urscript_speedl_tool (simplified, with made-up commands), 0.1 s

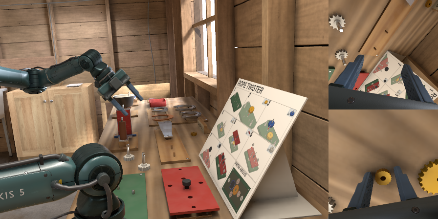R -105 365 390, -1 100 0, -73 0 68, 37. L -124 190 1041, 61 79 4, 71 -57 42, 65. Base. Camera 381, -1 20 98, 100 6 0

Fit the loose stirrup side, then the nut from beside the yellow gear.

right: speedl(in_tool([0.000, 0.000, 0.000, 0.00, 0.00, 0.00]), a=5)
right: rq_move(251)
left: speedl(in_tool([0.000, 0.000, 0.000, 0.00, 0.00, 0.00]), a=5)
left: rq_move(103)
set_base([0.000, 0.000, 0.00])
